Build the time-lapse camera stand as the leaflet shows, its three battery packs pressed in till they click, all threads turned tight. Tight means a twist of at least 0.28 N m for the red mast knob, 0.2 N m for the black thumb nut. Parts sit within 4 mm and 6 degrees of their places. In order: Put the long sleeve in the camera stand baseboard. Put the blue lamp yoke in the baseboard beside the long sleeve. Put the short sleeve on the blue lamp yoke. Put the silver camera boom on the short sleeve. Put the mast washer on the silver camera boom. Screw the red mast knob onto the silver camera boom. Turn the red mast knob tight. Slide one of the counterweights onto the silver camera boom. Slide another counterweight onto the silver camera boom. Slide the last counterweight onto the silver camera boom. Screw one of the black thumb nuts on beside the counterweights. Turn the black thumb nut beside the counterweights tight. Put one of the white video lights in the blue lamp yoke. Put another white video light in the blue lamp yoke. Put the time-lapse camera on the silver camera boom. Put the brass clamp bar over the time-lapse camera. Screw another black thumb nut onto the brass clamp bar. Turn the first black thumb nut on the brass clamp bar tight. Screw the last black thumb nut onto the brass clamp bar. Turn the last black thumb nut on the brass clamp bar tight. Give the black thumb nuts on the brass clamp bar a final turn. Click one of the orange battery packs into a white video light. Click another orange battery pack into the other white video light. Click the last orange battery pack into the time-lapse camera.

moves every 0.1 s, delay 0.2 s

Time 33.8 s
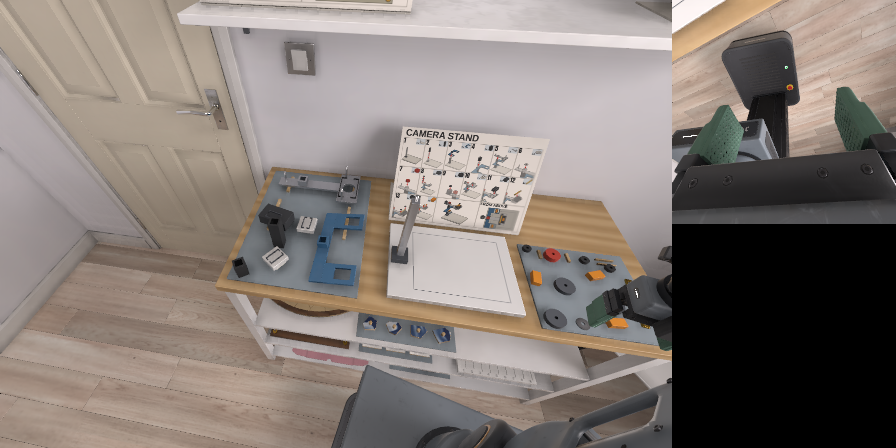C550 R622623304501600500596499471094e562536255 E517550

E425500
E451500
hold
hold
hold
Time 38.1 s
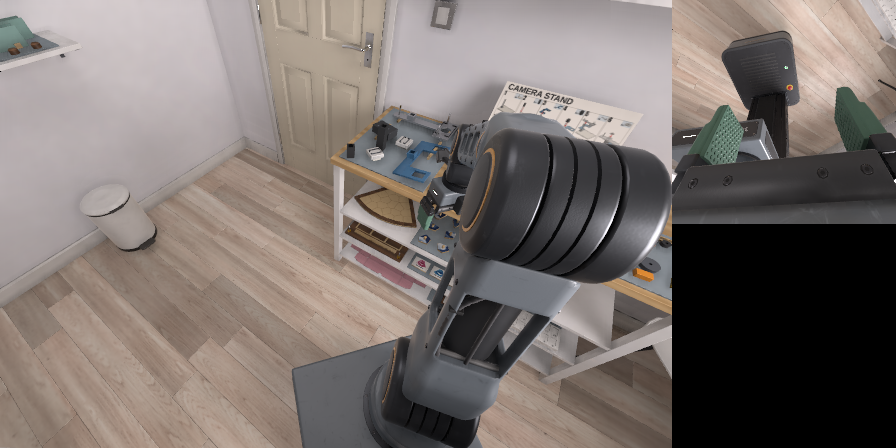C550 R563623357501600501596499527094e538536285 E485550

B555500506
B561500505
B565501505
B568501505
B568501504
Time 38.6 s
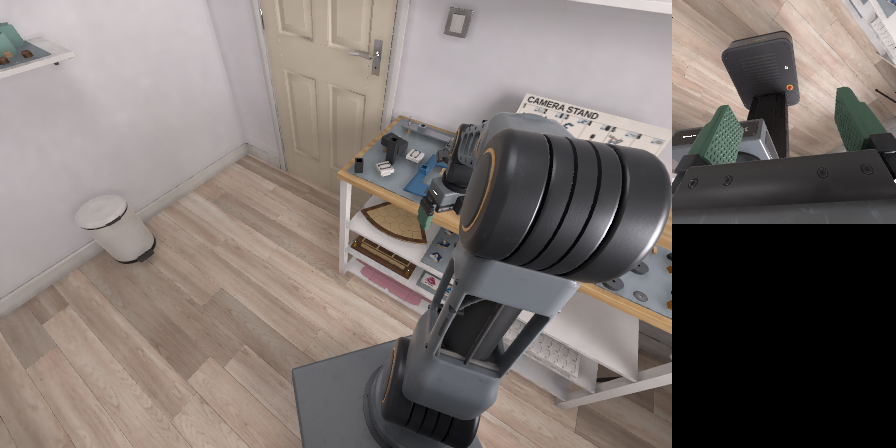C550 R563623357501600501596499527094e538536284 E485550

B566501503
B563501502
B559501501
B553501501
B545501500
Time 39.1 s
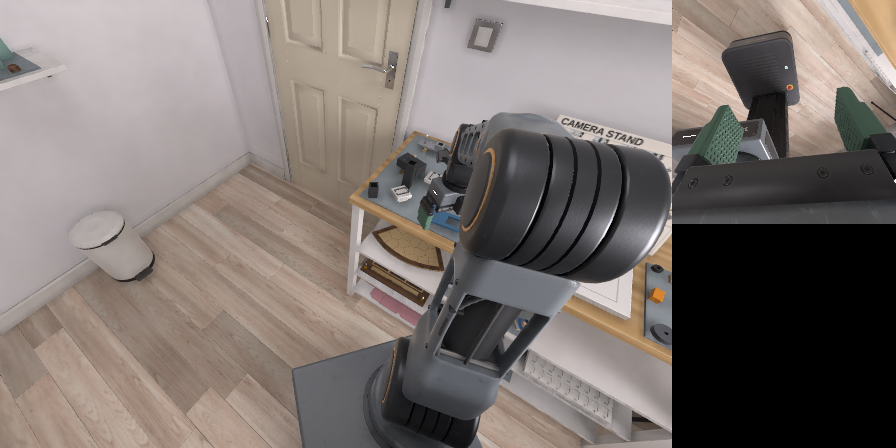C550 R563623357501600501596499527094e538536284 E485550

B536501499
B526501498
B515501498
B506501497
B503501491
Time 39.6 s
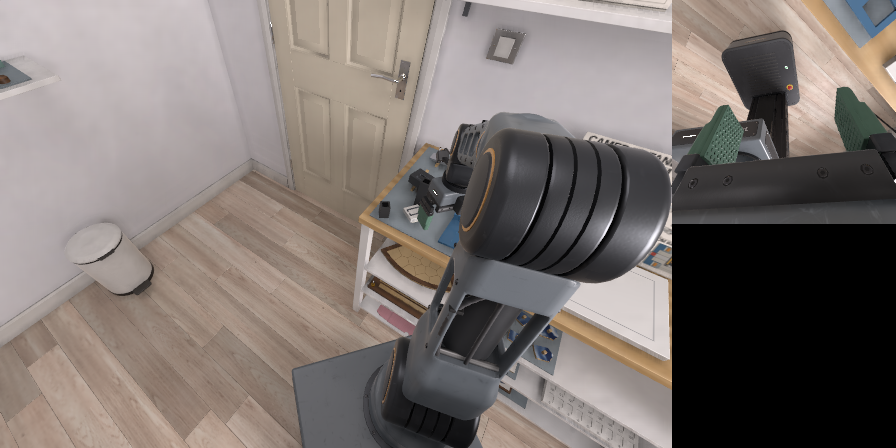C550 R563623357501600501596499527094e538536284 E485550

B505501482
B509501470
B513500460
B517500450
R501500500 B520500442
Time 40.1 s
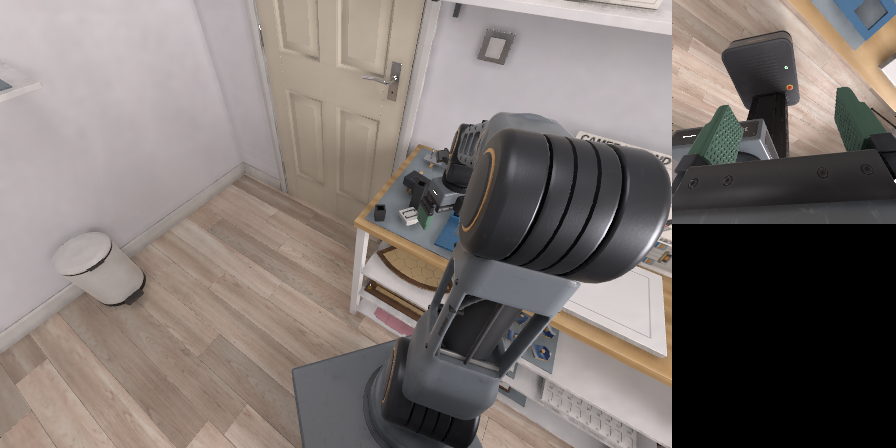C550 R563623357501600501596499527094e538536284 E485550

B522499434
B524499426
B526499422
B527498419
B528498416
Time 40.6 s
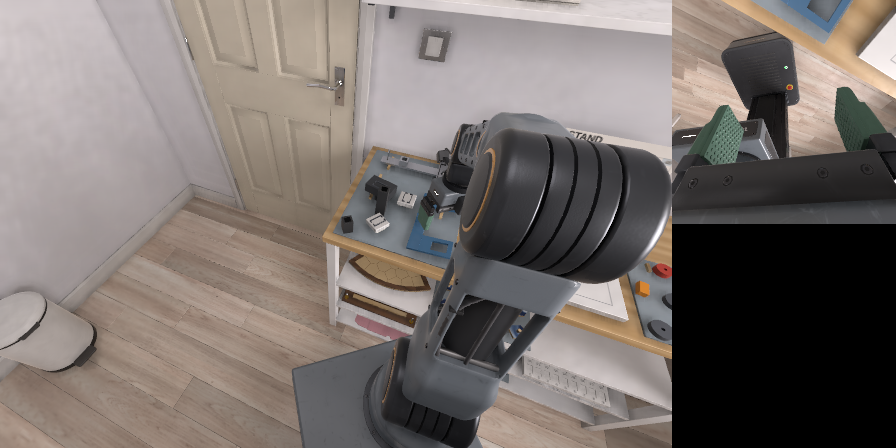C550 R563623357501600501596499527094e538536284 E485550

R501500500 B528498416
B527498419
B526498421
B525498426
B523498433
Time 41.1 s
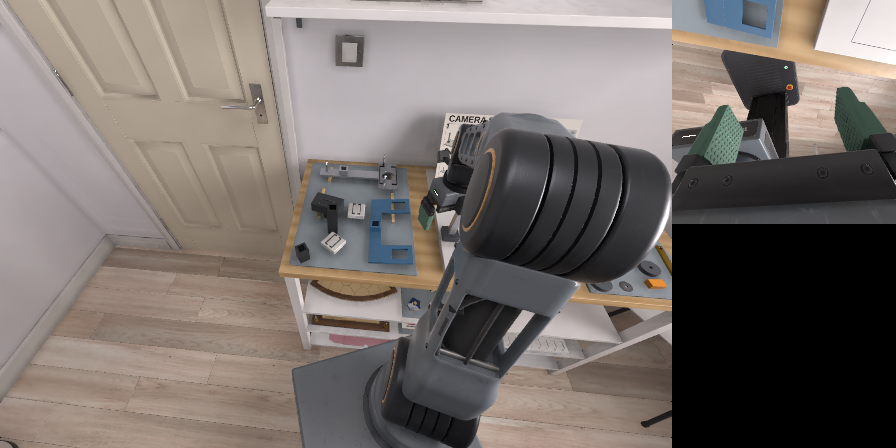C550 R563623357501600501596499527094e539536284 E485550

B521498441
B517499450
R499500500 B514499460
B511499471
B507499482
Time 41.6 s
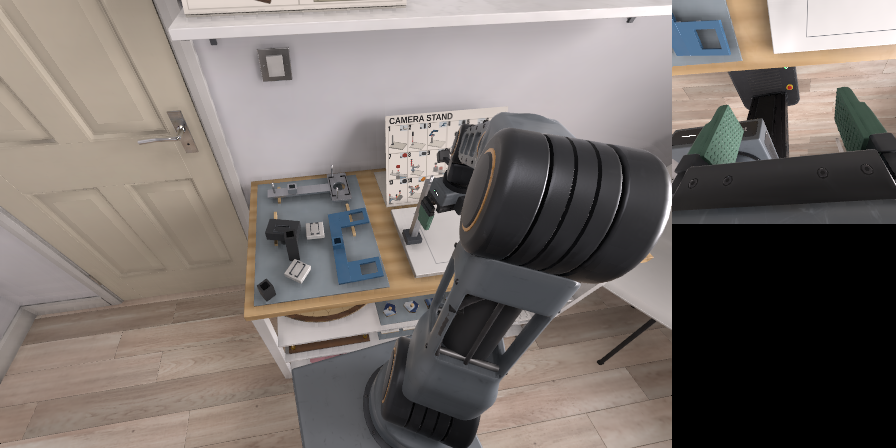C550 R563623357501600501596499527094e538536284 E485550

B503499493
R499500499
R499500500
hold
hold
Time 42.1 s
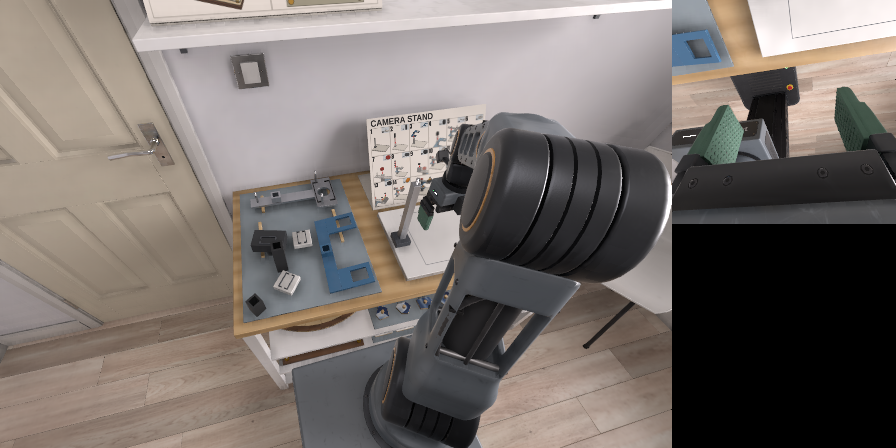C550 R563623357501600501596499527094e538536284 E485550

R492502500500503500460 B500500500
R482504500500508500460
R468507501500514500460
R457510501500519500460
R450512502500521500466
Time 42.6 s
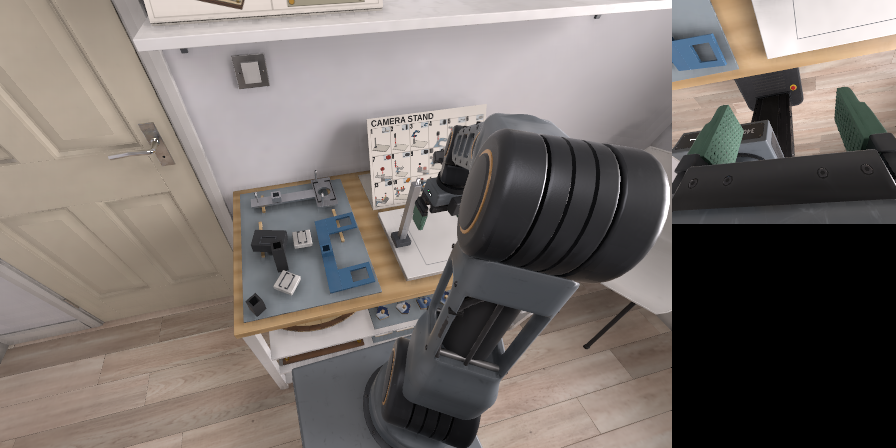C550 R559624357501600501598499521091e537536284 E485550

R447512501499523500500
R446513501499524500500
R446513501500523500500
R446513502500523501500
R446513502500524501500
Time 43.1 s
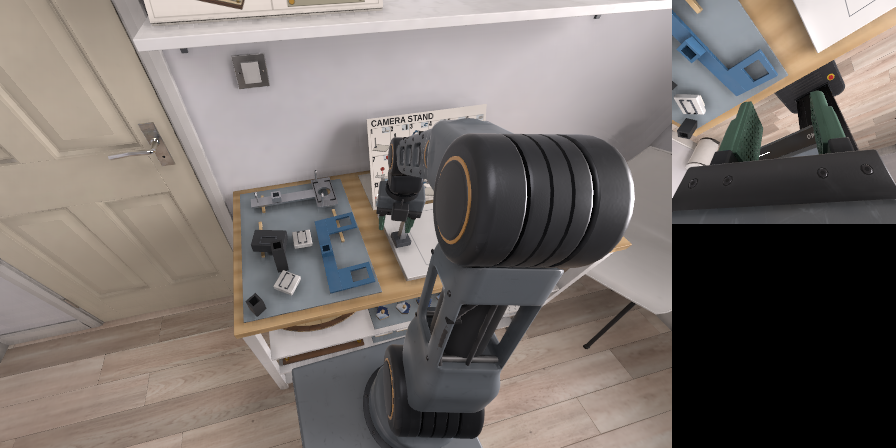C550 R532630358501600500598499481048e533536285 E485550

R446512502500524500500
R445512502500523500500
R445513502501523501500
R446513502501524501500
R446513502500524501500
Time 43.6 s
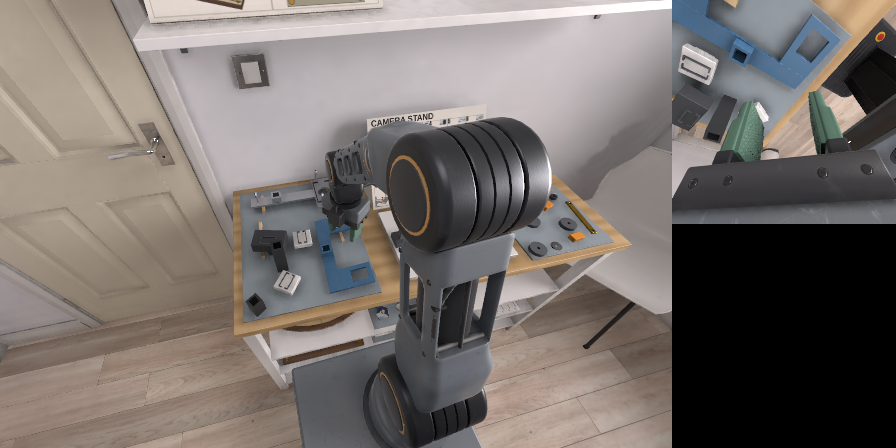C550 R503637359501600500581499441048e524538293 E485550

R446513502500523500500
R448512502500522500500
R451511502500521501500
R463509502500516501500
R476506501501510501500
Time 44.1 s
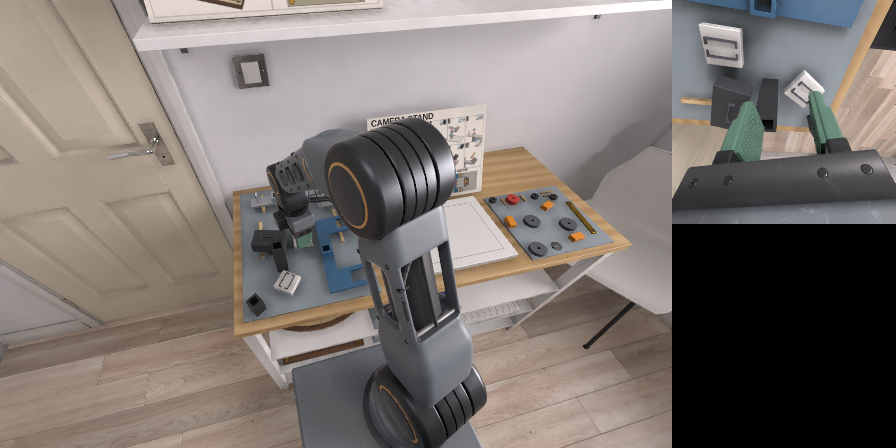C550 R474644359501600500548499413048e511545301 E485550

R489502501501505501500
hold
hold
R500500500
hold
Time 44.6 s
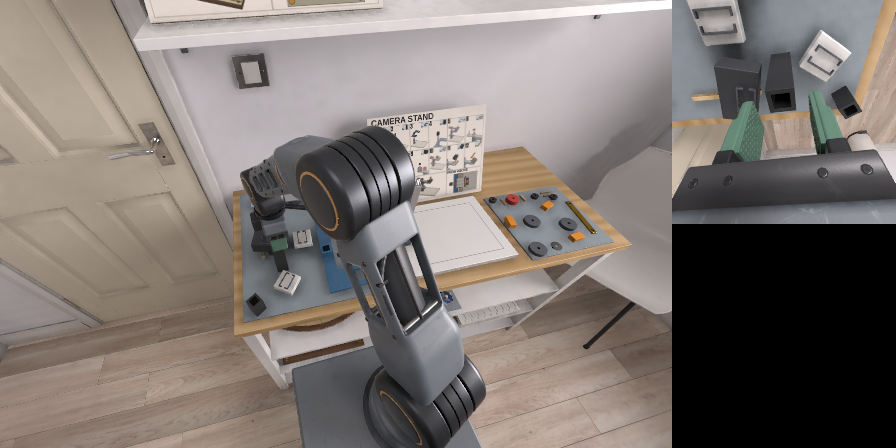C550 R462647360500600500533500405048e505549304 E485550

R499505500500501500500
R498511500500502500500
R497519501500504500500
R496524501500505500500
R497523501500504500500
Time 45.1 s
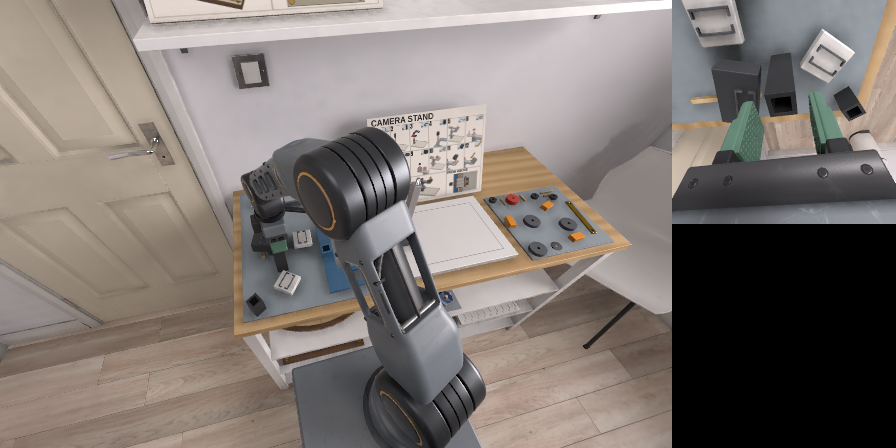C550 R461650360500600500530500405048e504549305 E485550

R498519500500502500500
R499512500500501500500
R500506500
R500502500
hold
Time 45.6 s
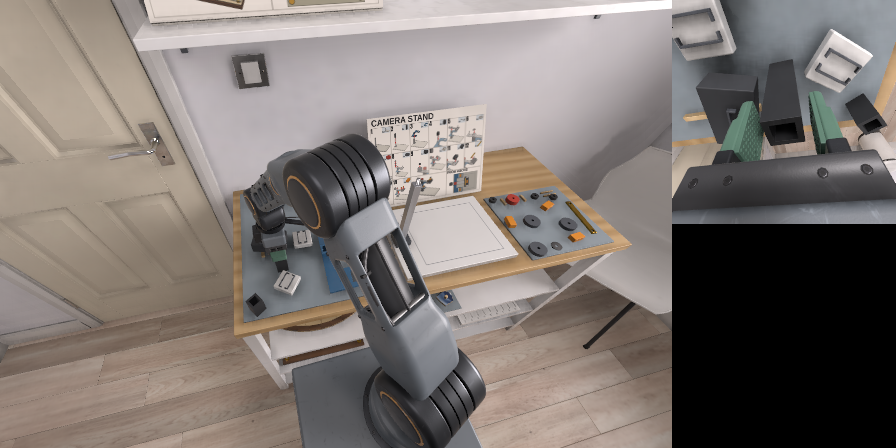C550 R460660360500600500525500403048e500554309 E485550

R500500500
hold
R500500500500500500460
R500500500500500500460
R500500500500500500460
R500500500500500500460
R500500500500500500463
hold
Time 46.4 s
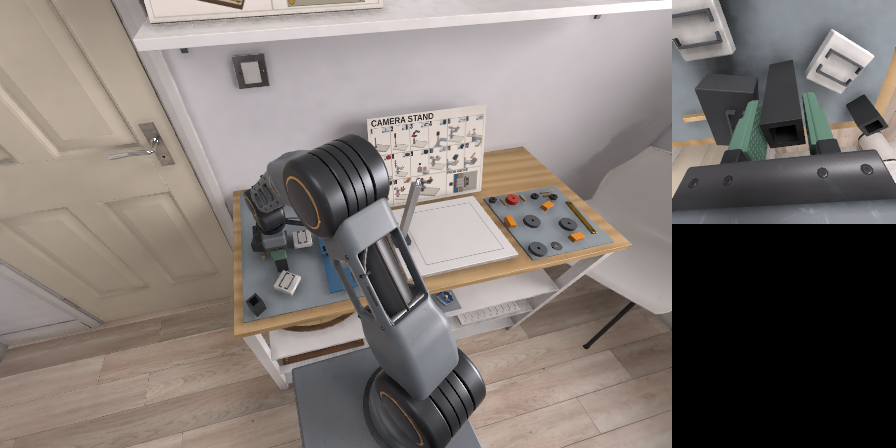C550 R460660360500600500525500403033e500555310 E485550

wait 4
R501495500
R502488501
R508479502
R516472504
R526467506
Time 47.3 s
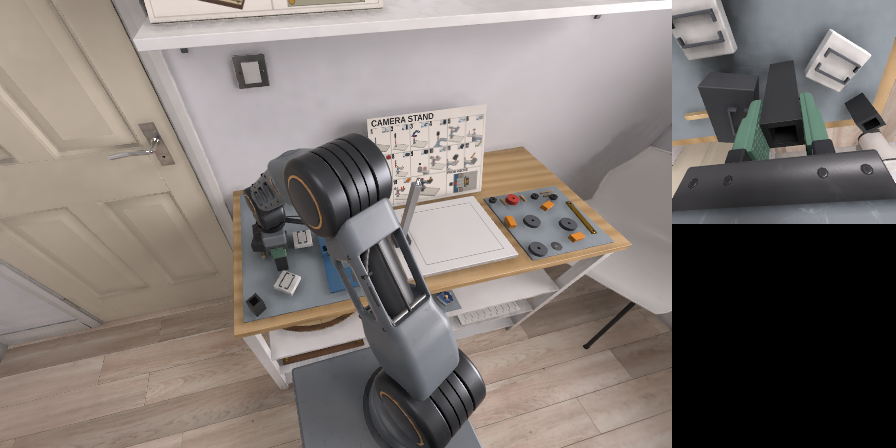C550 R461658360500600500525500403032e501553309 E485550

R534466508
R538466509
R539466510
R539466509
R539466509
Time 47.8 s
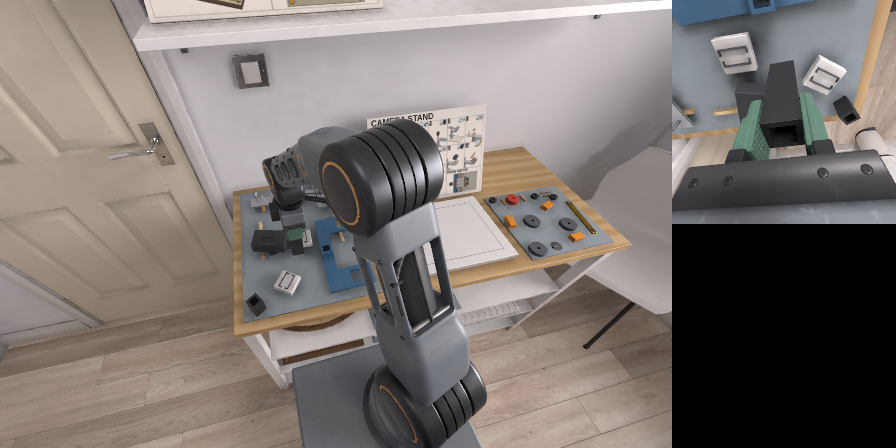C550 R475641364500600500525500403032e512545302 E485550

R539466510
R539466510
R539465510
R540465510
R540466510
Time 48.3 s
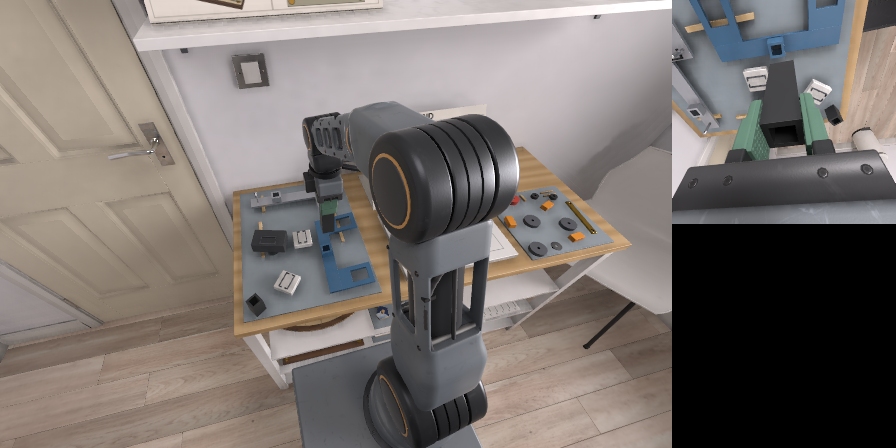C550 R496622369500600500525500403032e523539295 E485550

R539466510500500500500
R539465510
R539465510
R539466510
R539467510
